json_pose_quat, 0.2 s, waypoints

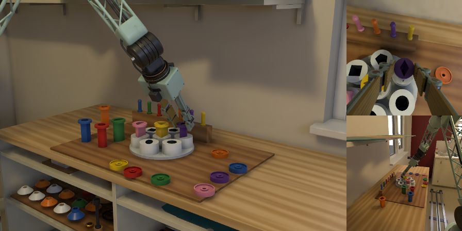R 566 -606 993, 58 3 -82, 4 -100 0, 49. Base. Camera -573 -1493 1423, 75 61 -27, 63 -78 0
{"arm": {"position": [0.566, -0.606, 0.993], "rotation": [0.008, -0.953, -0.018, -0.304], "gripper": 0.049}, "base": [0.000, 0.000, 0.000]}

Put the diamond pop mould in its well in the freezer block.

{"arm": {"position": [0.566, -0.606, 0.991], "rotation": [0.011, -0.953, -0.017, -0.301], "gripper": 0.062}}
